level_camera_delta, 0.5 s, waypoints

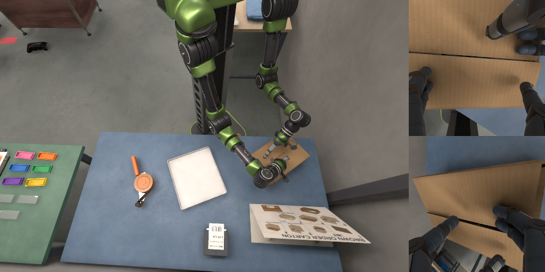R 373 985 284, 36 87 34, -75 49 -45, 52, tips 0 -36 146, 12 32 146, -12 35 147. L 372 987 368, -2 98 -19, -83 -12 -54, 126, tips 0 75 145, 12 -75 147, -12 -74 146. Base. Camera 1910, -2 91 42, 100 3 0

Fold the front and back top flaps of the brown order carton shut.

R514446462500502502533t500494500i500543495m500508500 L483445538499500502500i500501500m500501500 B500500500
